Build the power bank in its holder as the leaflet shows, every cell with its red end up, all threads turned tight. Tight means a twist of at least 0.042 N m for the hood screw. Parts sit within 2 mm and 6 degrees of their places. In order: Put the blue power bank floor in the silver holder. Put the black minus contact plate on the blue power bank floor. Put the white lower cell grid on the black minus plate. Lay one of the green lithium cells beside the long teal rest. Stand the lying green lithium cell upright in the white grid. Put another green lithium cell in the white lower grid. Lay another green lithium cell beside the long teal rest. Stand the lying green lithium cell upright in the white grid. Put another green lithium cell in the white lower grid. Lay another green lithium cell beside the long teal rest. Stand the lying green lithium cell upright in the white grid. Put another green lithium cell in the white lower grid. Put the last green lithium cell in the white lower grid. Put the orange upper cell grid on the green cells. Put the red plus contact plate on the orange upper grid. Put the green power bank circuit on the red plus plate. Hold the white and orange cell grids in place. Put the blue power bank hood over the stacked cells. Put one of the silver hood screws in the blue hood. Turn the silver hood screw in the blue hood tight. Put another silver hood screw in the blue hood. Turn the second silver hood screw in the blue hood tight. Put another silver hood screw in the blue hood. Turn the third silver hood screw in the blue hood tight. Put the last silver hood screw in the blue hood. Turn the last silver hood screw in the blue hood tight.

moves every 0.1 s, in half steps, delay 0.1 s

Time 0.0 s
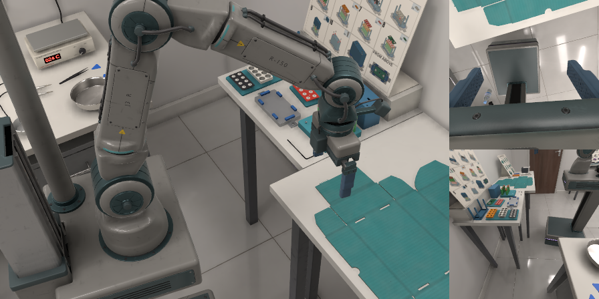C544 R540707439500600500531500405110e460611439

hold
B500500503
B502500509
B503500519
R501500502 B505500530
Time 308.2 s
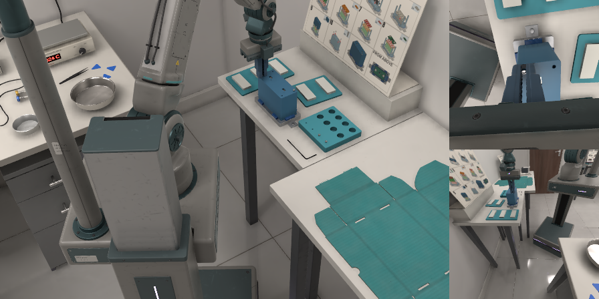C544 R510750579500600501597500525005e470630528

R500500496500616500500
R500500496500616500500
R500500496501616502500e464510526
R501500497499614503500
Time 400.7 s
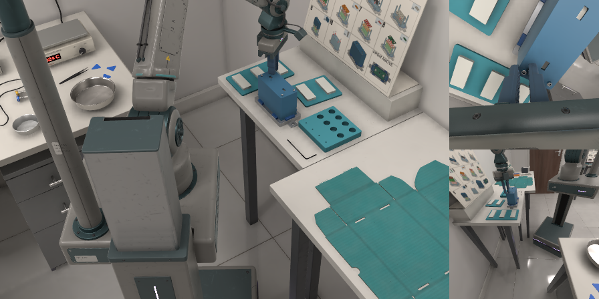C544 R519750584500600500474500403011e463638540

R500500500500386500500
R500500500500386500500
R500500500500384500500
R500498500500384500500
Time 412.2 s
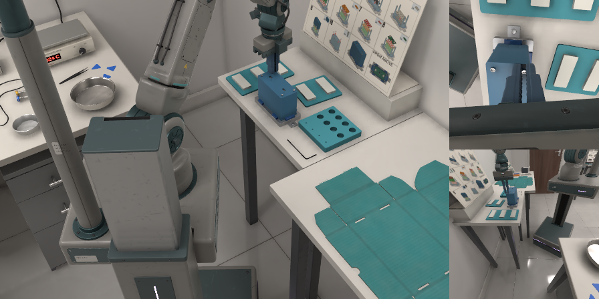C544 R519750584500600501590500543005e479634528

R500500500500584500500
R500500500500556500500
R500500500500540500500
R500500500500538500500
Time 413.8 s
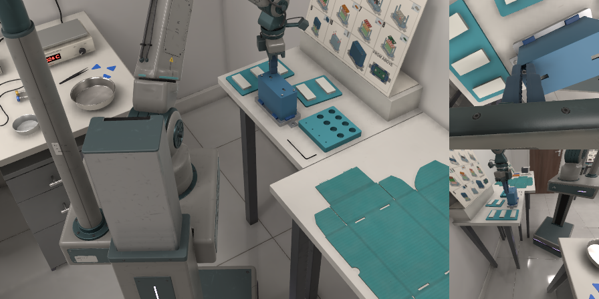C544 R519750584500600501507501400005e464638539

R500500500500568500500
R500500500500598500500
R500500500500612500500
R500500500500614500500
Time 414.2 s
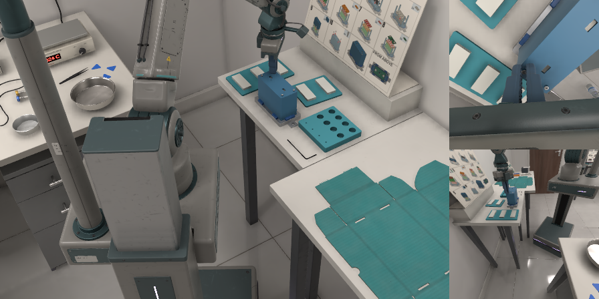C544 R519750584500600501453501412005e459640543

R500500500501614502500
R500500500501614502500
R500500500500616500500
R500500500500610500500
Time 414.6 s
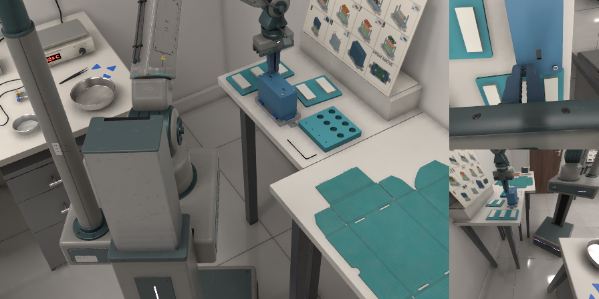C544 R519750584499600501403500475005e453645548

R500500500500584500500
R500500500500556500500
R500500500500540500500
R500500500500538500500
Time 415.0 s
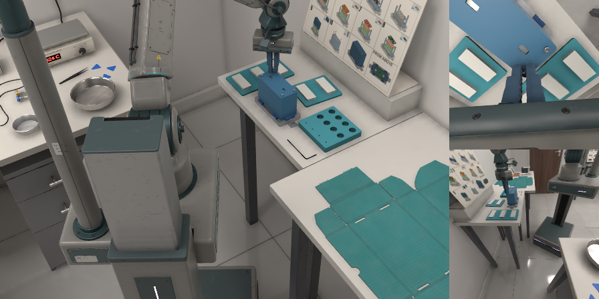C544 R519750584500600501405499530005e450648550

R500500500500538500500
R500500500500544500500
R500500500500568500500
R500500500500588500500
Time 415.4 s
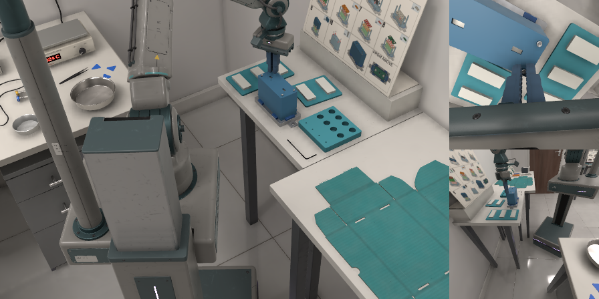C544 R519750584500600501419499559005e447651553

R500500500500566500500
hold
R500500500500500500500
hold
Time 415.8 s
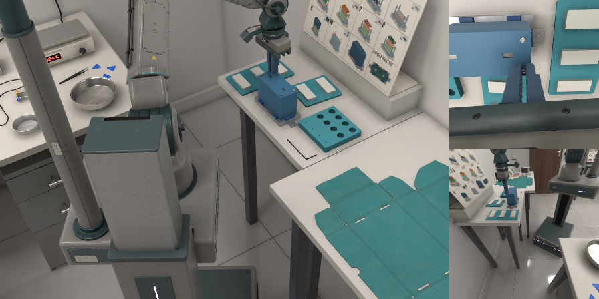C544 R519750584500600501446499584005e445653554

hold
hold
hold
R500500500500492500510
R500500500500458500506
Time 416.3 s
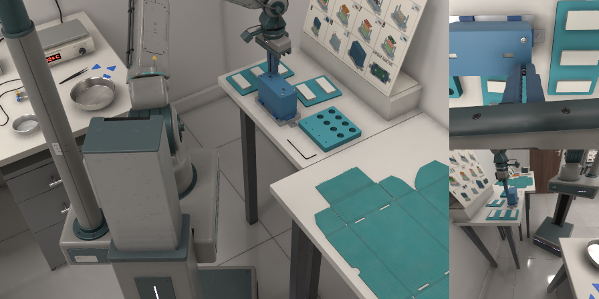C544 R519750584500600501444499583005e445653554

R500500500500420500500
R500498500500400500500
R500498500499396498500
R500498500499396498500
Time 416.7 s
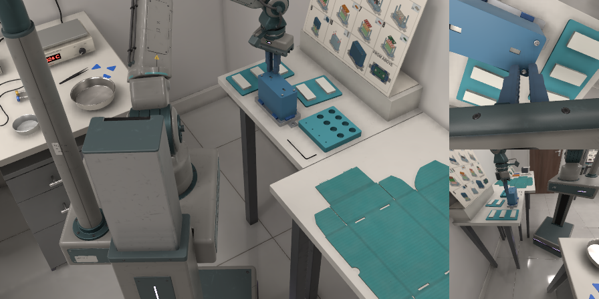C544 R519750584500600501408499540011e450647550

R499498498500396500500
R500498500500396500500
R500500500500398500500
R500500500500398500500e522484481
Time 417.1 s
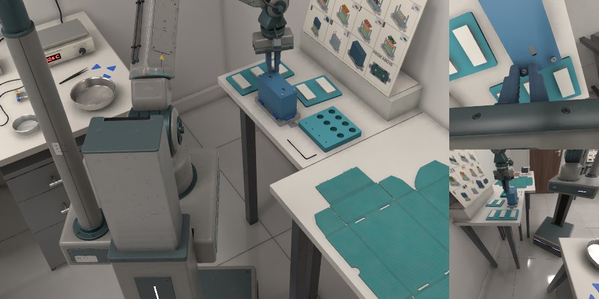C544 R519750584500600501406501466011e456642545

R500498500500404500500
R500498500500438500500
R500500500500476500500
hold
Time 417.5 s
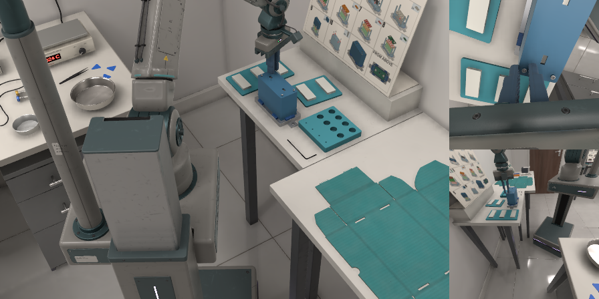C544 R519750584500600501438501421011e459640543

hold
R499500498500500500496
hold
R500500500500500500497
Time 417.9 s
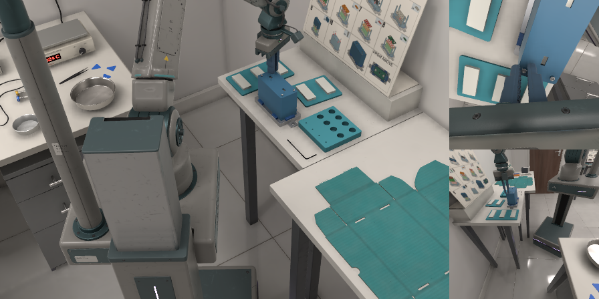C544 R519750584500600501439501421006e459640542

hold
hold
R500500500500502500504
hold
hold
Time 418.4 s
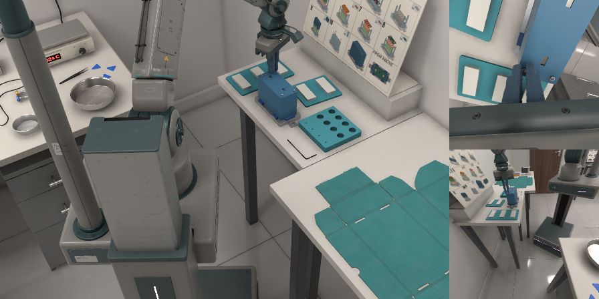C544 R519750584500600501438501421005e459640543

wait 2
R500500500500542500500
R500500500500584500500
R499500498500602500500
R499500498500602500500
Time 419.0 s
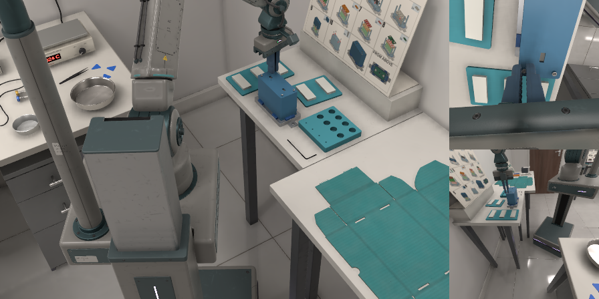C544 R519750584500600501413500450005e455643545

R499500498500604500500
R500500500500604500500
R500500500501604502500
R500500500501604502500
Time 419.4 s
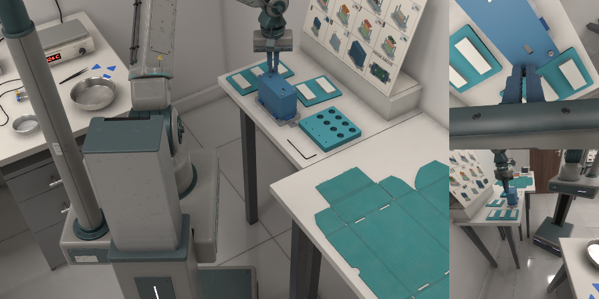C544 R519750584500600501403500523005e450647550

R499500498501604502500
R497500499498596501500
R500500500498562501500
R500500500500524500500
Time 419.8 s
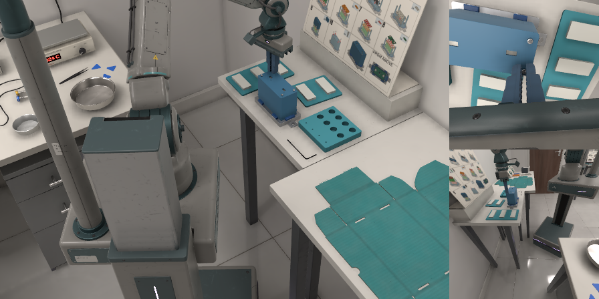C544 R518750584500600501441499581005e445652554

hold
hold
R500500500500498500510
R500500500500500500507
